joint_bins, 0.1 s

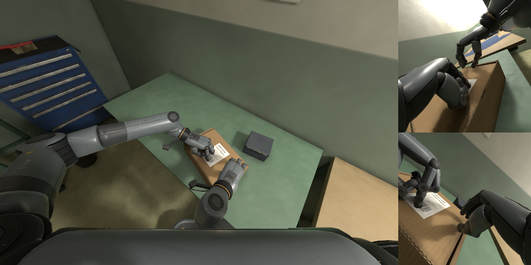R joints -23 19 -58 123 -76 -90 87, 346 -133 109, 41 -29 -86, 68 -54 50, 22, tips 17 27 123, 25 66 125, 6 65 124, -14 66 121. L joints 51 49 -68 102 131 -50 -70, 405 -38 93, -27 -40 -88, 21 87 -46, 0, tips 24 -43 81, 24 -48 124, 6 -44 75, -13 -40 67. Torso joints 692. Base. Head 0 52. Camera 124 1 640, 62 0 -79, 0 -100 0

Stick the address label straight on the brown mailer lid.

128 128 128 128 128 128 128 78 128 128 128 128 128 128 128 128 128 128 128 128 128 127 127 129 127 130 130 0 128 128 128 128 128 128 128 128 128 128 128 128 128 128 128 128 128 128
